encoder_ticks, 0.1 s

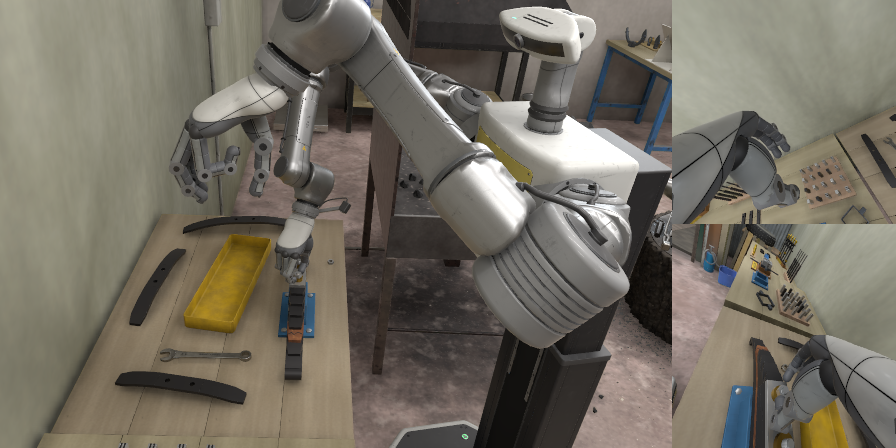R joints 97 67 -125 122 -144 15 -119, 472 -198 147, -1 0 -100, 61 79 0, 12, tips 16 30 122, 18 71 124, 7 47 80, -11 44 71. L joints 96 70 -51 111 85 -97 62, 621 236 622, 0 0 -100, -100 0 0, 49, tips 13 -18 134, 25 -83 135, 6 -83 135, -11 -44 71. Torso joints 814. Base. Camera 623 850 939, -19 -83 -52, -98 19 5
3152,2807,620,3438,409,2215,697,12,16,30,122,18,71,124,7,47,80,-11,44,71,3144,2844,1465,3313,3016,943,2756,49,13,-18,134,25,-83,135,6,-83,135,-11,-44,71,814,0,0,2048

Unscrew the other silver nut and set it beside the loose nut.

2966,2848,871,3539,366,2588,931,12,16,31,122,18,70,123,7,47,81,-11,44,71,3140,2846,1465,3315,3014,946,2755,49,13,-18,134,26,-83,136,6,-84,135,-11,-44,72,815,0,0,2049
